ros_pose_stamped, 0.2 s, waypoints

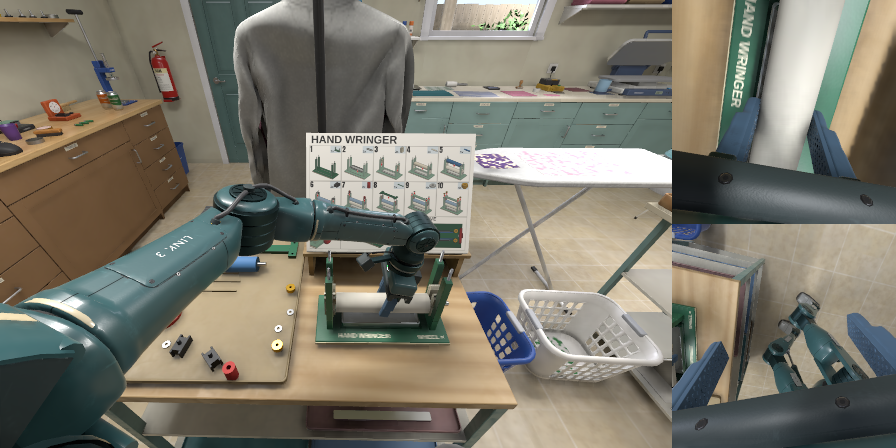R 336 -300 355, 0 0 -100, -69 -72 0, 110. L 510 72 71, -7 19 -98, 94 35 0, 44. Base. Head 21 36. Camera 110 32 579, 75 29 -59, 36 -93 0
right_pose: {position: {x: 0.3365, y: -0.2998, z: 0.3553}, orientation: {x: 0.928, y: -0.373, z: 0.000, w: 0.000}}
right_gripper: {position: 0.1100}
left_pose: {position: {x: 0.5103, y: 0.0717, z: 0.0706}, orientation: {x: -0.567, y: -0.817, z: -0.060, w: 0.082}}
left_gripper: {position: 0.0438}
base: {forward: 0.0000, left: 0.0000, turn_left: 0.000}
head: {pan: 0.373, tilt: 0.637}

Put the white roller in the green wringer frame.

right_pose: {position: {x: 0.3364, y: -0.3000, z: 0.3553}, orientation: {x: 0.928, y: -0.373, z: 0.000, w: 0.000}}
left_pose: {position: {x: 0.5103, y: 0.0718, z: 0.0686}, orientation: {x: -0.567, y: -0.817, z: -0.060, w: 0.082}}
left_gripper: {position: 0.0588}
